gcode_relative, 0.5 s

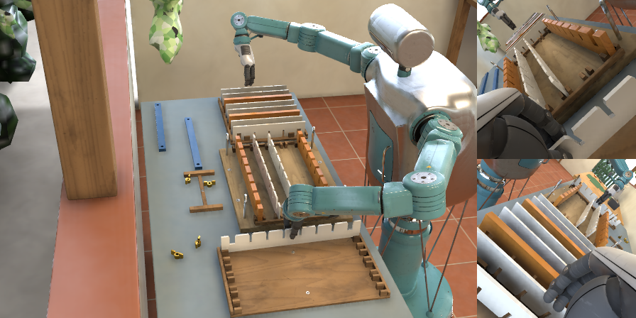R 481 -541 894, 0 0 -100, 0 100 0, 19, tips 15 30 124, 23 63 125, 6 64 126. L 514 299 858, 0 0 -100, 0 100 0, 0, tips 15 -40 124, 23 -55 125, 6 -55 125. Base. Camera 885 1473 1933, -15 -81 -56, -99 17 2

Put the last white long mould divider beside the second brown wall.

T2 G91 G1 X-2.0 Y-18.8 Z77.7 A0.0 B-0.1 C6.7 S0.0
